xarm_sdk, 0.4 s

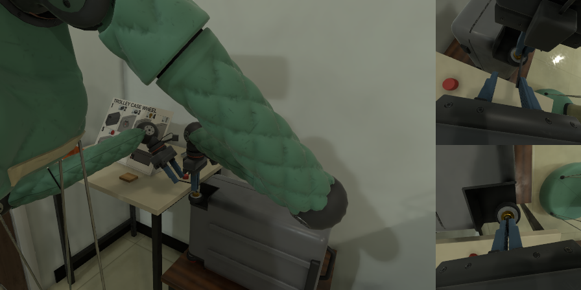R 573 -210 53, 0 -1 -100, -100 6 0, 5. L 592 -131 67, 0 -64 -77, -100 0 1, 41. Base. Camera -261 -534 559, 90 27 -35, 31 -95 7
right.set_servo_cartesian([572.5, -209.7, 53.0, 179.9, -0.6, -93.7])
right.set_gripper_position(35)
left.set_servo_cartesian([592.2, -130.8, 66.7, 179.6, -40.0, -89.5])
left.set_gripper_position(314)
base.move(0.0, 0.0, 0.0)

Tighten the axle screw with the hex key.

right.set_servo_cartesian([573.0, -209.4, 52.2, 180.0, -0.6, -111.0])
right.set_gripper_position(0)
left.set_servo_cartesian([618.0, -138.5, 66.7, 180.0, -40.1, -101.3])
left.set_gripper_position(307)
